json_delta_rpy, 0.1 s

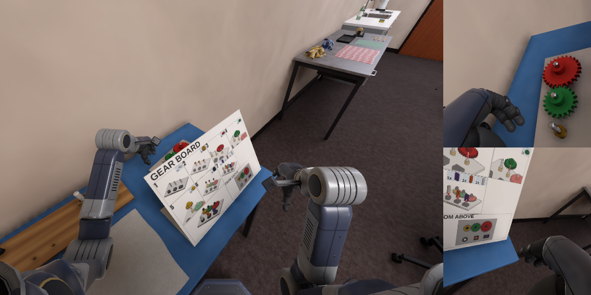R 386 -181 1010, 0 0 -100, 100 0 0, 96, tips 15 -12 123, 21 106 124, 4 106 125, -13 107 122, -28 104 102. L 576 301 941, 0 0 -100, -100 -8 -1, 41, tips 15 -19 125, 24 -75 125, 6 -75 125, -10 -40 66, -22 -39 60. Base. Head 0 46. Camera 114 1 1477, 70 0 -72, 0 -100 0

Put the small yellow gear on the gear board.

{"left": {"position": {"x": -14.1, "y": 14.8, "z": 0.8}, "rotation": {"roll": 0.0, "pitch": -0.1, "yaw": -1.6}}}
